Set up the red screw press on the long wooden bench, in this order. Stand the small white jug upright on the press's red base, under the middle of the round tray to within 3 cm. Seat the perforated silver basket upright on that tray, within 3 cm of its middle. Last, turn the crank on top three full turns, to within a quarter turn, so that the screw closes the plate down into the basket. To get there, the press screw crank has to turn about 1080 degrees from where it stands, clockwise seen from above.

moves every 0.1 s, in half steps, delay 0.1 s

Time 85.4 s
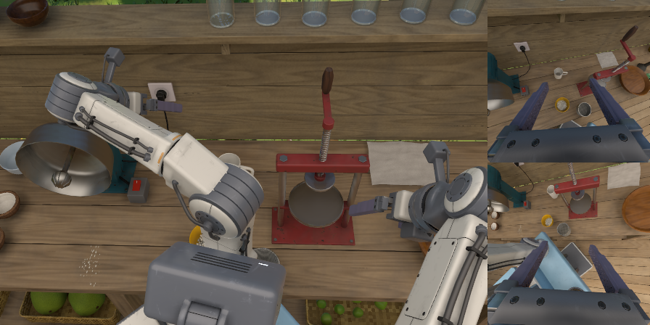C552 R548663344478587544595530488080e527638259 L448662413534572561594478473080e486637338

hold
L501512508500502500500
L500530519500504500500
L500558536503508501500
L500582551503512501500
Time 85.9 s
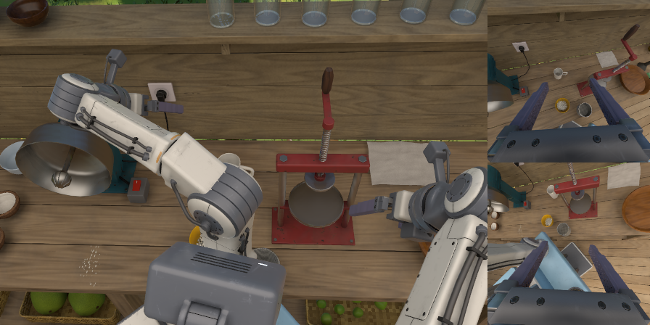C552 R548663344478587544595530488080e527638259 L448667416536572560593479470080e485637338

L502600561503514501500
L503608564505514502500
L503610564505514502500
L504610562505512502462
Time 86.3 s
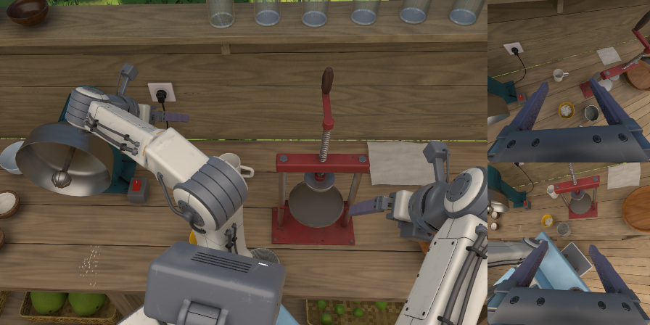C552 R548663344478587544595530488080e527638259 L448685427540571558590480462080e478636342

L504610560505512502500
L504612560505512502500
L504612560506512504500
L504612562506512504500
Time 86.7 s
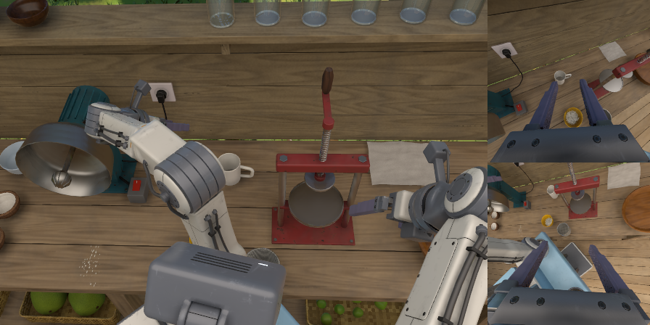C552 R548663344478587544595530488080e527638259 L449703437543570557587482455042e471637349

L506612559506512504500
L506612559506512504500
L507612559505512502500
L507612559506510504500
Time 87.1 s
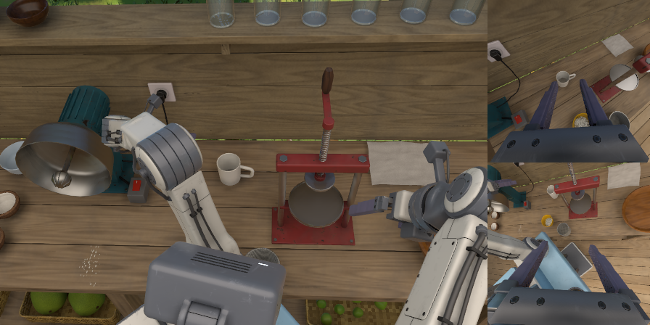C552 R548663344478587544595530488080e527638259 L450726450547569555583486446042e459642366

L507612559506510504500
L507612557506510504500
L509612558506510504500
L509614556506510506500
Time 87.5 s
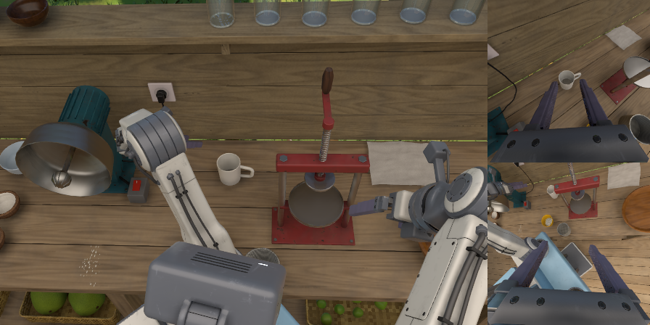C552 R548663344478587544595530488080e527638259 L452747460549568554580490441042e450652382

L509614558506510506500
L509614556508508506500
L511612556508508506500
L511612556508508506500
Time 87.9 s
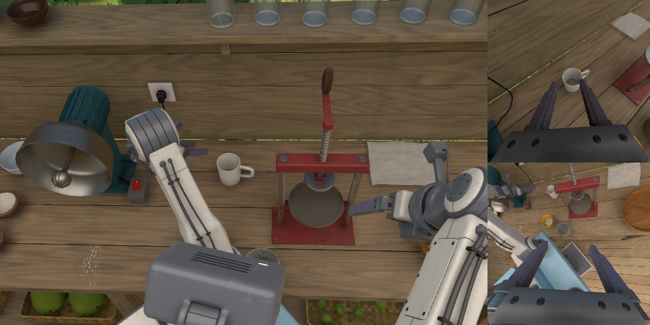C552 R548663344478587544595530488080e527638259 L453767470550567554576496435042e444666397

L509598550506508504500
L507578538506506504500
L504548524
hold
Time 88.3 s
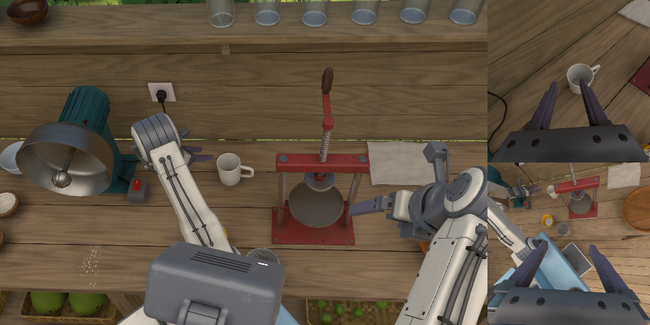C552 R548663344478587544595530488080e527638259 L455782478551567554573500432042e442679407

hold
L500500500
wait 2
L506510506
L516530516
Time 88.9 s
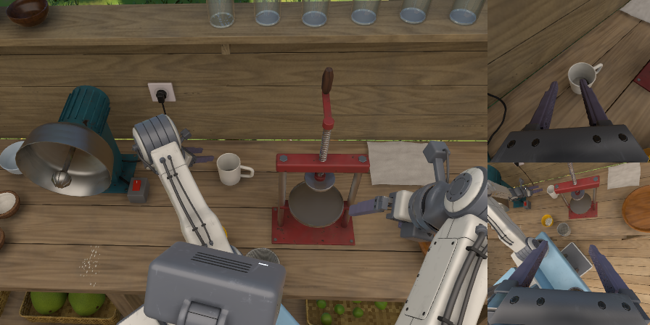C552 R548663344478587544595530488080e527638259 L455783478550567555573500432042e443680407

L530554532
L543576545
L546580548
L543572545
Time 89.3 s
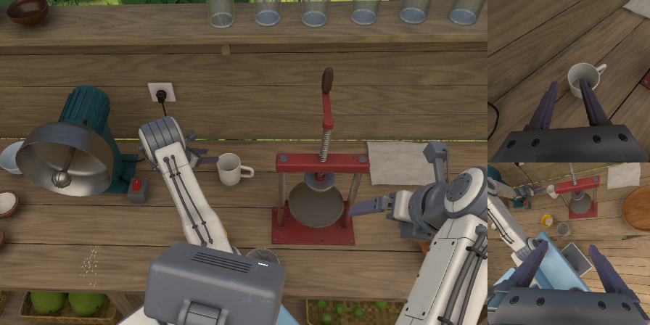C552 R548663344478587544595530488080e527638259 L459791483551567555573500432042e444687412

L534552537
L524536526
L514522516
hold
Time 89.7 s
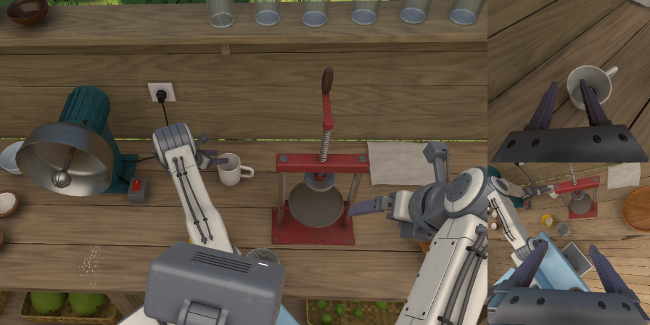C552 R548663344478587544595530488080e527638259 L466802490551567554573500432042e448698418

hold
L500498500500500500460
L500498500500500500460
L500498500500500500460
hold
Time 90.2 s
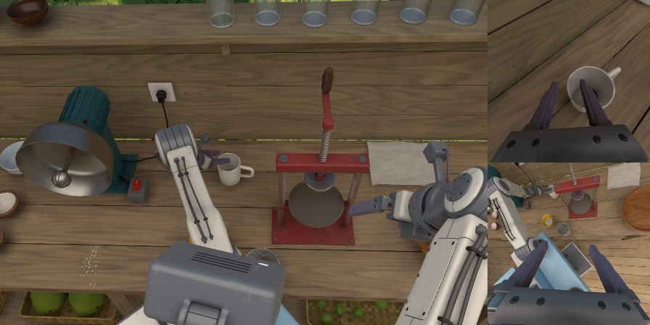C552 R548663344478587544595530488080e527638259 L467804491550567555573500432042e449700418

hold
L500500500500500500476
hold
hold
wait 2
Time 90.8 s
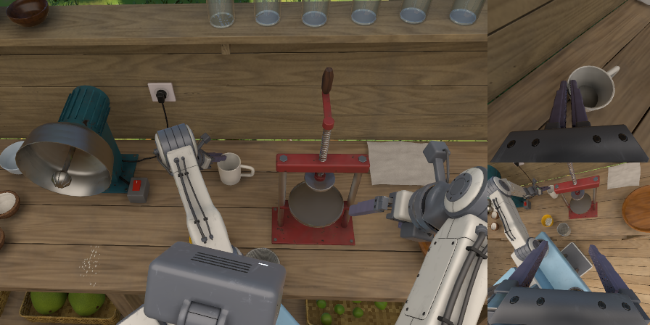C552 R548663344478587544595530488080e527638259 L467803491550567555573500432006e449700418

L501486497
L504470492500502500500
L512454475500508500500
L526448451500514500500
L539452423500524500500
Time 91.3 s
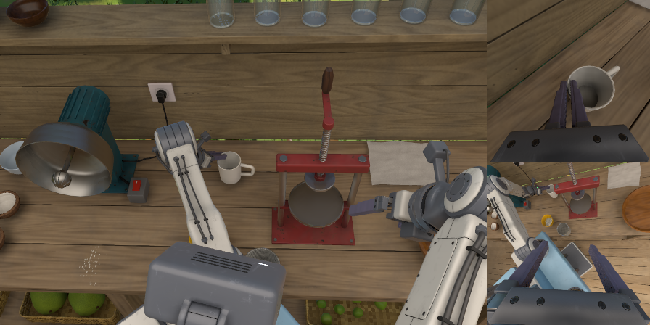C552 R548663344478587544595530488080e527638259 L468799490551567554572500431006e449695417

L551458402499530498500
L557464390499534498500
L559468389499534498500
L550472405499528498500
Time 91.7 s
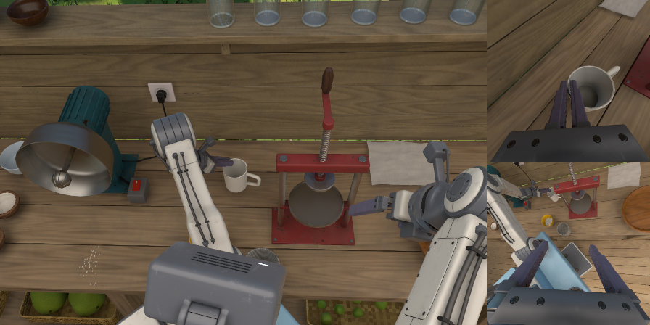C552 R548663344478587544595530488080e528638259 L477791472560567544558501419006e451681412

L538480426499522498500
L523488456500514500500
hold
hold
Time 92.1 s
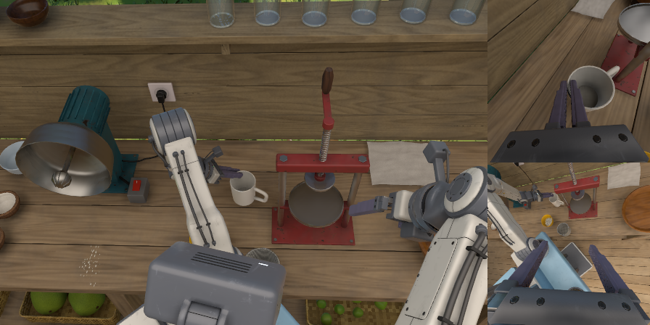C552 R548663344478587544595530488080e527638259 L483788460565567536548501412006e452677410

L499500498
hold
L501498496
L511492475499506498500
L526484451499514498500
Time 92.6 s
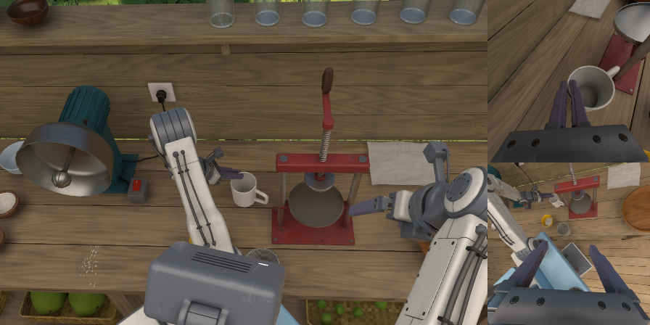C552 R548663344478587544595530488080e527638259 L484787459565567535547501412006e452677410

L541476423500524500500
L552470404500530500500
L561468393498532501500
L567468393497532499500
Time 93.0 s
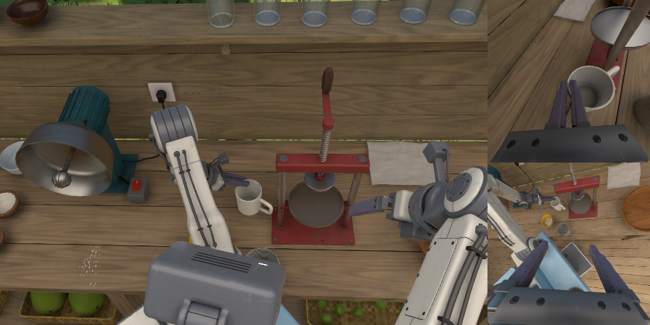C552 R548663344478587544595530488080e527638259 L491783445570567526534501406006e455670406

L573470397497532499500
L578474401499532498500
L584478406499530498500
L590482410500530500500
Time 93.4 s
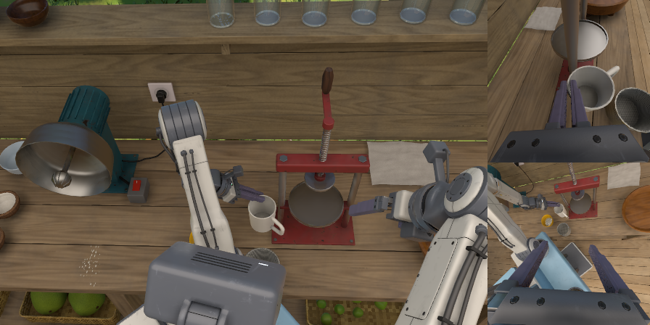C552 R548663344478587544595530488080e528638259 L504778426573567511515500401006e463663403

L594488415500530500500
L594496417500530500500
L591512420499526498500
L581528428499522498500
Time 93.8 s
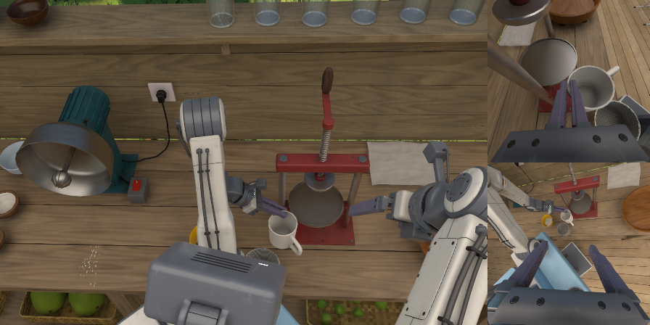C552 R548663344478587544595530488080e527638259 L521777411574567498497501400006e476661403

L558552442
L535568461
L514576485498498501500
L501574504498494501500
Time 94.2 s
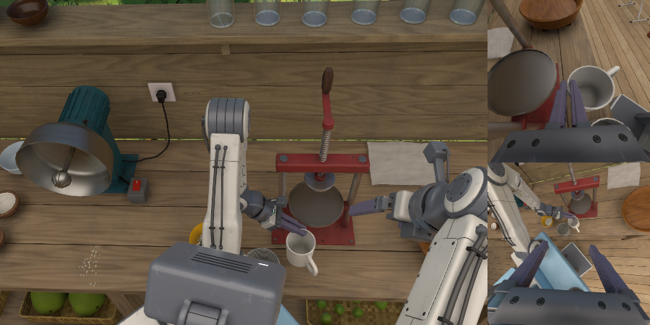C552 R548663344478587544595530488080e527638259 L531786401574567492489500401006e485672411

L494564515500490500500
L493554517500490500500
L494546513
L496540508
